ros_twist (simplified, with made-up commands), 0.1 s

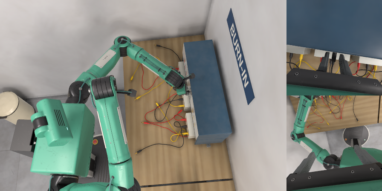R 314 147 650, -3 26 -97, 11 -96 -26, 110. L 653 387 164, 41 4 -91, 12 -99 1, 28. Base. Camera 529 -246 1611, -9 38 -92, 100 5 -8

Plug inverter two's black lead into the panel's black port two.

right_twist: {linear: {x: 0.000, y: 0.000, z: 0.000}, angular: {x: 0.00, y: 0.00, z: 0.00}}
right_gripper: {position: 0.110}
left_twist: {linear: {x: 0.000, y: 0.000, z: 0.000}, angular: {x: 0.00, y: 0.00, z: 0.00}}
left_gripper: {position: 0.032}
cmd_vel: {linear: {x: 0.000, y: 0.000}, angular: {z: 0.00}}
